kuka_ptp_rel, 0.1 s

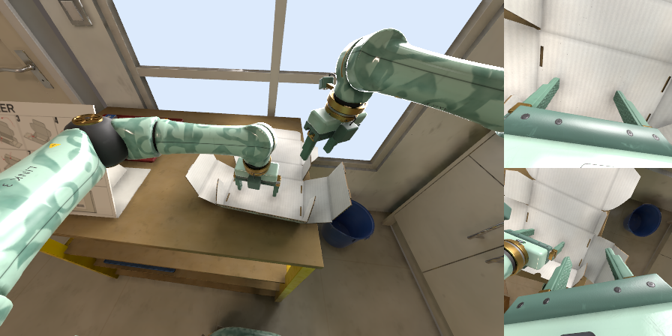R joints 111 33 -87 99 127 -107 71, 548 -118 964, 13 9 -99, 49 -87 -2, 63. L joints 98 17 -96 96 106 -96 103, 520 30 816, 13 -1 -99, -11 -99 0, 101. Torso joints 217. Base. Camera 199 9 1250, 68 8 -72, 11 -99 0

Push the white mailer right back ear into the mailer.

R: PTP_REL {A1 -1.43, A2 -1.91, A3 1.51, A4 -4.21, A5 0.44, A6 -3.33, A7 -12.18}
R: GRIP(75.9)
L: GRIP(103.1)
